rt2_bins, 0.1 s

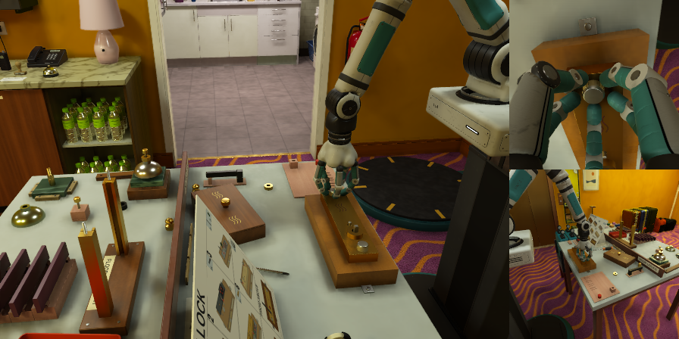R 486 66 81, 0 0 -100, -47 88 0, 32, tips 0 -24 146, 22 -7 146, 14 19 147, -14 19 147, -23 -7 146. Base. Camera 808 1014 662, -9 -88 -47, -99 11 -1

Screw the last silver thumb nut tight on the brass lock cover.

0 128 128 128 128 128 169 205 128 128 128 128 128 128 127 127 129 128 128 128 128 128 128 128 128 128
